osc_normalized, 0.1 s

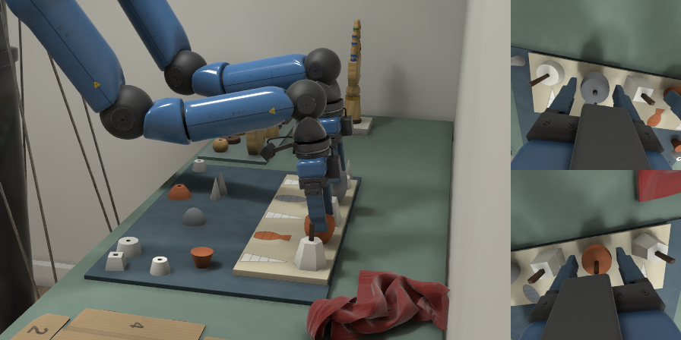R 624 -109 830, 17 0 -98, 0 -100 0, 73. L 623 99 851, 17 0 -99, 0 -100 0, 69. Base. Camera 789 -1463 1382, -20 93 -32, 98 22 1

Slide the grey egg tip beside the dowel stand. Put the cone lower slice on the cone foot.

[-0.016, -0.001, 0.004, 0.000, 0.000, 0.000, -0.56, -0.012, 0.001, 0.002, 0.000, 0.000, 0.000, -0.47, 0.000, 0.000, 0.000]
